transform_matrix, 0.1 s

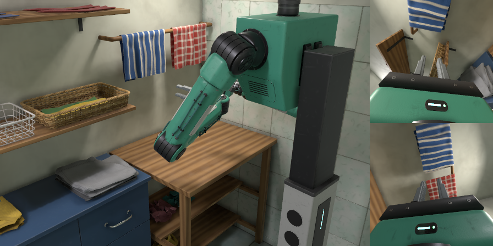R 561 -148 412, 91 37 18, -18 -4 98, 30. L 516 107 412, 91 38 17, 17 3 -99, 30. Base. Camera -685 1104 894, 70 -60 -38, -65 -76 0
right matrix: -0.375 -0.175 0.910 0.561 0.926 -0.041 0.374 -0.148 -0.028 0.984 0.178 0.412; gripper: 0.030
left matrix: 0.385 0.168 0.908 0.516 -0.922 0.034 0.385 0.107 0.034 -0.985 0.169 0.412; gripper: 0.030
base: 0.000 0.000 0.000

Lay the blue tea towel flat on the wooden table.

right matrix: -0.376 -0.175 0.910 0.561 0.926 -0.041 0.375 -0.148 -0.028 0.984 0.178 0.392
left matrix: 0.385 0.168 0.907 0.516 -0.922 0.035 0.385 0.106 0.033 -0.985 0.169 0.392
